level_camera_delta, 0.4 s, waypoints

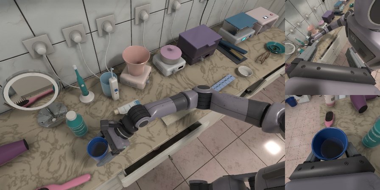R -137 609 167, -70 58 -43, -53 0 85, 68. L 213 255 -120, 15 52 84, 80 43 -41, 94. Camera 701, 3 82 57, 100 -4 0

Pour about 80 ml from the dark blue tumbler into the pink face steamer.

R504490502500501500495 L500500500
